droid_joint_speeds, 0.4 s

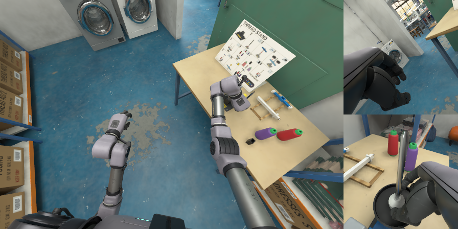R joints 46 -5 48 -44 -103 144, 622 -356 111, 37 -29 -88, -72 -69 -7, 15, tips 14 26 124, 22 66 125, 5 45 62, -12 43 56, -28 40 51. L joints -22 2 137 -5 -53 5, 409 291 120, 43 6 -90, -90 -4 -43, 25, tips 15 -27 124, 22 -67 125, 5 -67 125, -11 -40 66, -27 -38 59. Torso joints 369. Base. Head 9 67. Camera 218 9 739, 39 6 -92, 16 -99 0

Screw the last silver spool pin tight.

[0.03, 0.00, -0.05, 0.00, -0.02, 0.04, 0.82, -0.005, -0.023, 0.005, 0.003, 0.023, 0.005, 0.000, 0.000, 0.000, 0.000, 0.000, 0.000, 0.000, 0.000, 0.000, 0.00, 0.00, 0.00, 0.00, 0.00, 0.00, 0.75, 0.000, 0.000, 0.000, 0.000, 0.000, 0.000, 0.000, 0.000, 0.000, 0.000, 0.000, 0.000, 0.000, 0.000, 0.000, 0.000, 0.000, 0.000, 0.000, 0.00, 0.00]
